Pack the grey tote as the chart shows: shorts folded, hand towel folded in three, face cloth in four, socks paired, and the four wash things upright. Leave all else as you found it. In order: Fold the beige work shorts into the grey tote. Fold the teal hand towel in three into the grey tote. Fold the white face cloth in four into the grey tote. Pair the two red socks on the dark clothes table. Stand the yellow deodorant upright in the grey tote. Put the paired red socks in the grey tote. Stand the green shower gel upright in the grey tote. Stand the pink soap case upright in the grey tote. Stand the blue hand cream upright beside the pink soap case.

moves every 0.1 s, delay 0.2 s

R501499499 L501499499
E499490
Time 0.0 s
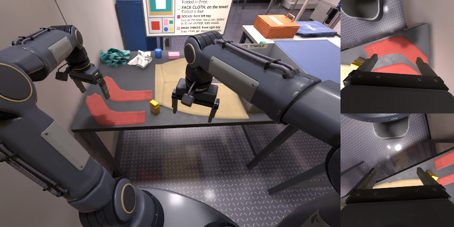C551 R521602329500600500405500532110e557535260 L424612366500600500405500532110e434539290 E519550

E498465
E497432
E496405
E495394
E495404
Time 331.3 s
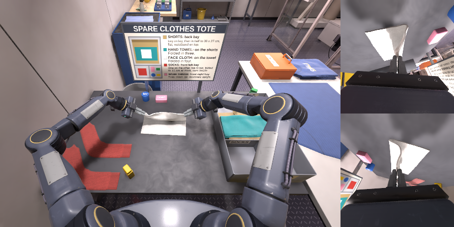C550 R524671394434572520510535407004e586584322 L464671396567572517513465593003e395617314 E500549

R498511488510496496500 L498511489511506504500
R499512488511495496500 L499512489511506504500
R499512488511495495500 L499512490511506505500
R499511489510496495500 L499511491510506505500
R499511490509496493500 L499511491509506507500
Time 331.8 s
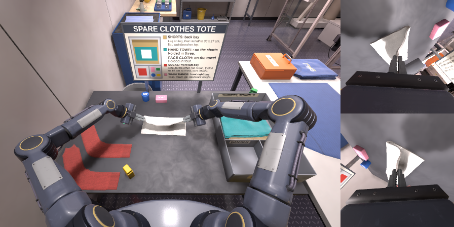C550 R523677388438573528521551417004e591584320 L463677390564572525526449582003e389619308 E500549

R500511490507496491500 L499511492508505509500
R499510490506496490500 L498510492508505509500e499496499
R499511491506496489500 L499510493507505509500e500496500
R499511492506496489500 L499511493507505510500
R499510493506497490500 L499510494507505510500
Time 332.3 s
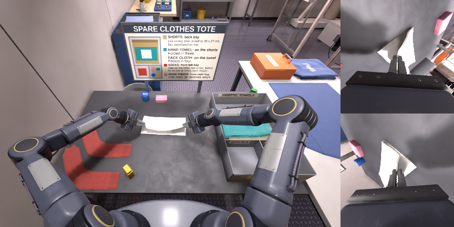C550 R522684383446576535535559427004e590583320 L462684386557576530542441569003e387617305 E500549

R500510493506498490500 L499510494507504510500
R500509494506499491500 L500509495507502509500
R499508495505499492500 L500508495506501508500
R500508495505499492500 L500507496506501507500
R500505497503500495500 L500504497504501505500
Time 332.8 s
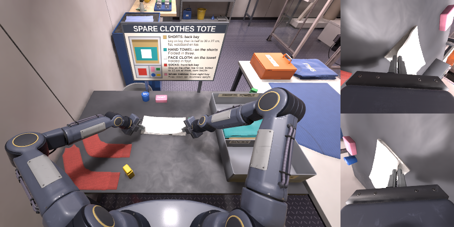C550 R522689380459581542550558436004e579578322 L462689384546581537557442558003e389611307 E500549

hold
R501499499
hold
hold
hold
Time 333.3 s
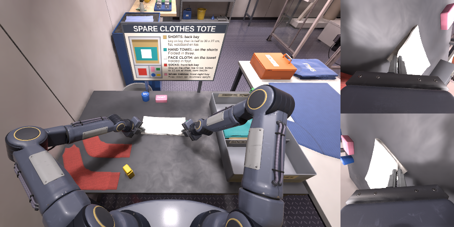C550 R522692379464582545554557439004e572577323 L462692383540582541562443554003e391606308 E500549

hold
R500499499500500500505 L501499499500500500514
L501499499500500500506
hold
R501499499 L500499499
R501499499500500500509 L500498499500500500508
R501498499 L500497499
R501497499500500500508 L500497499500500500517
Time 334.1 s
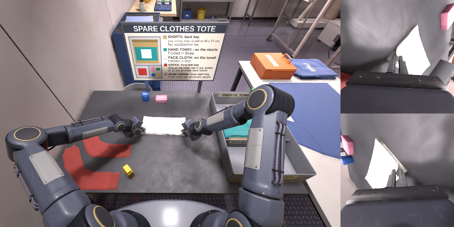C550 R522691379464582545554557439008e572577323 L462692383540582541561443554007e391606308 E500549

R501497498 L500497498
R501496497501500500503 L499496497500500500520
R502495497 L498495496
R504493495500500500503 L496493495
R506491493 L495491494
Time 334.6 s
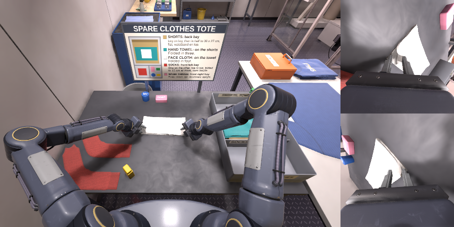C550 R522690378465582545554557439028e572575323 L461690382541582541561443554027e390605308 E500549

R507489491500500500503 L493489492500500500505
R508488490 L492488490
R507490492 L494490492
hold
L500498499
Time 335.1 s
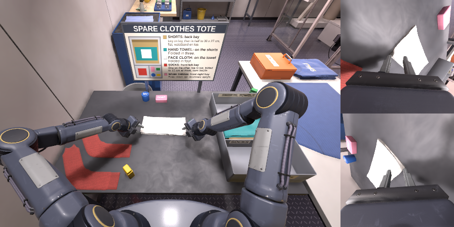C550 R525686375465582545554557439034e575571319 L458686379541582540561443554032e387601304 E500549

hold
R500499499
R500497499498503501503 L498497497498497500500
R499493501494509502500 L493493493493493499500
R497491503491513502506 L489489490490491498503
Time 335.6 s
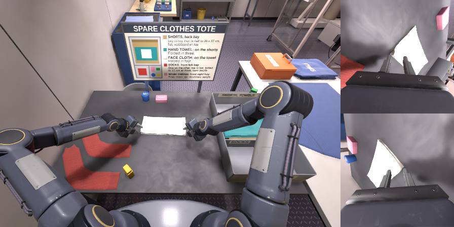C550 R526685374465582545554557439034e576570318 L457684378541582540561443554032e387600302 E500549

R495490503490515503500 L487488489489490498500e495496492
R495491503490516503503 L487489489488490498500e496495493
R496491503490515503500 L488490490488490498500
R496492503490514503503 L489490491489490498500
R495493503490515503500 L490490490489490498500
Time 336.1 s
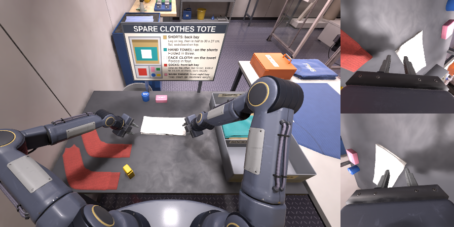C550 R524681376470587540535549420043e564564317 L452680374537587532549452573035e385596299 E500549

R494493503490515503503e468496497 L490490490488491498500
R494494504490515503500 L490491491488491498500
R494494504490515503503 L490492492489490498503
R494495503490515503500 L490492492489490498500
R494496503491514503504 L491493492488490498500
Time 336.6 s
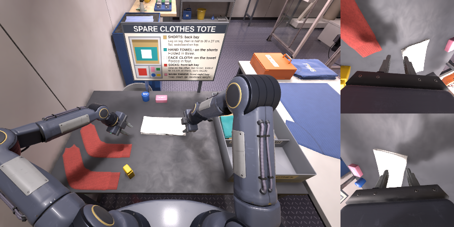C550 R521677378475592530508533406049e549560315 L446675369536591519533468589035e385592297 E500549

R494498503491514503500 L492494492488490498500
R494499504492516502500 L492495493491491499500
R494500503495517502500 L492495493496493501500
R493499503497518501503 L492496493498494503500
R493499503497519501500 L493496493499495503500
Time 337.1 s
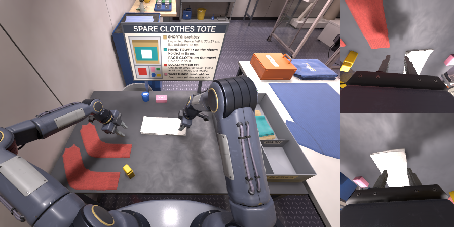C550 R517676381477595521479516403056e538563315 L440672365537593507515487598038e385589296 E500549

R491500504498519501500 L493495494499495503500
R491501504498519501500e474508496 L493496493499494502500
R491500504498519501504 L493496493499494502503
R491500504498519501500 L493496493498494503500
R490501504498519501500 L493496494498494503500
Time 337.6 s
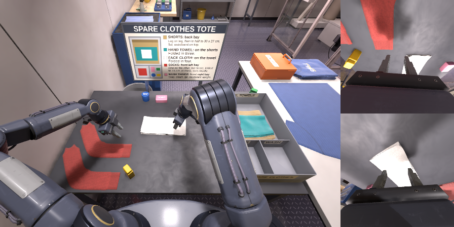C550 R513676383483596523447510416059e526565313 L436670362532594508505490599038e386584292 E500549

R490501504498518501500 L494496494499495503500
R489501504497519501504 L493496494499495503500
R489501504497519501500 L494497494499494502500
R489502504498519501500 L494497495499494502500
R489503504498518501500 L494497495499495503500e501496497
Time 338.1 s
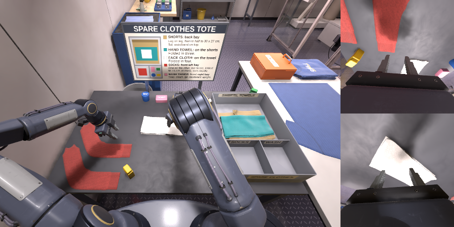C550 R507677386489597523421506439067e514571311 L432669359526596509494492600041e387579289 E500549

R488503504498518501504 L495497495499495503500
R487504504498519501500 L495497495499494503500
R486504504498519501500 L495497495498494503503
R487505504497519501500e484524500 L496498496498495502500
R487506505497519501504e486525500 L496498496499494502500
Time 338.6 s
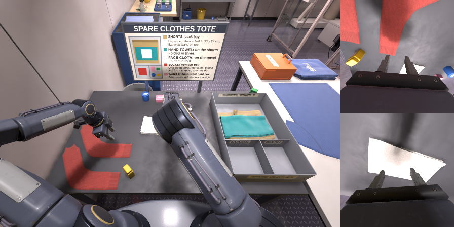C550 R500679388496598521404502471071e504579309 L428667357520597510484494598041e388575287 E500549

R486506504498519501500e490523503 L496498496499494503500
R489504503499514501500 L497499497499496502500
R496502501499507500500
R500500500500502500500
R501499499
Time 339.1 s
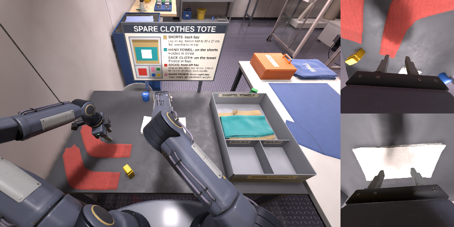C550 R493682391501598517400500503075e498590310 L426667356516598509474495597044e390572287 E500549

hold
hold
hold
R501512504
R502524507
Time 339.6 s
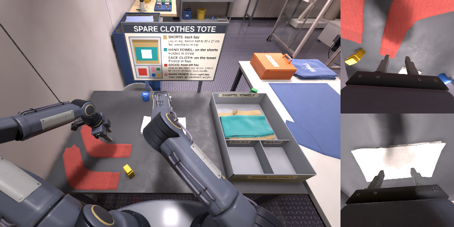C550 R492682391501598517400500505075e498591310 L425667356516598509474496596044e389572287 E500549

R503527507
R502520505
R501515502
R501511500
R501507500
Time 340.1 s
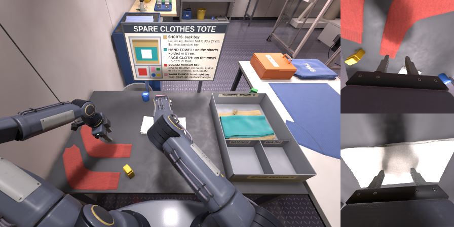C550 R493693394501599517400501505075e499599314 L425667356516598509474496596044e389572287 E500549

R501505500
L501499499
hold
hold
R501504499500500500494
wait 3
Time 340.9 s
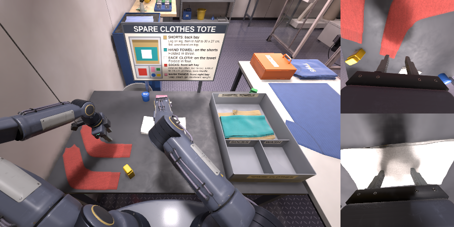C549 R493695395501598517400500505074e500601316 L425667356516598509474496596044e389572287 E500549

hold
hold
R501504498500500500494
hold
hold
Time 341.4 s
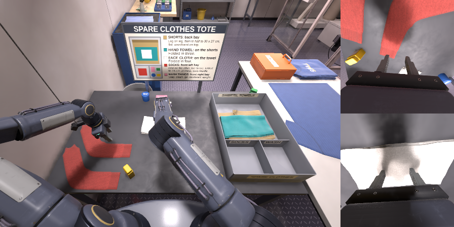C549 R493695395501598517400500505064e500601316 L425667356516598509474496596044e389572287 E500549

hold
R502504498500500500493
hold
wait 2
R502504498499500500494
hold
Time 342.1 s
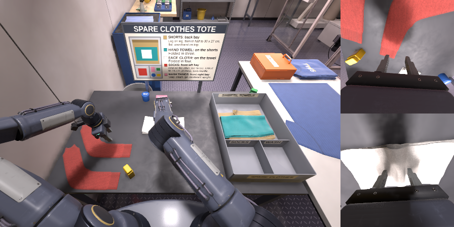C549 R493695395501598518400500505057e500601315 L425667356516598509474496596044e389572287 E500549

hold
hold
R501504498500501500494
hold
hold
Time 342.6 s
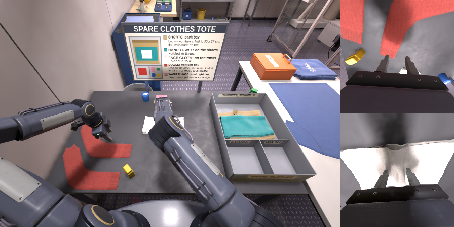C549 R493695395501598517400500505046e500601316 L425667356516598509474496596044e389572287 E500549

hold
R502504498500500500494
hold
hold
hold
R501504498499500500494
